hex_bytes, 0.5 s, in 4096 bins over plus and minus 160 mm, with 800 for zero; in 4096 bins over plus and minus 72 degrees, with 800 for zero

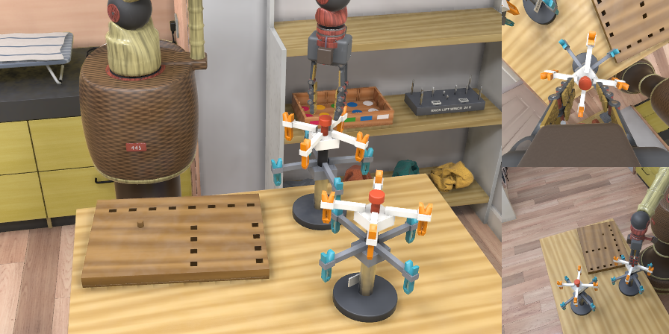R 176 745 1432, 0 100 -1, -93 0 36, 48. Camera 1059, 0 54 84, 100 0 0

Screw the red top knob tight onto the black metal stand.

6B9B394BC800800800A3C
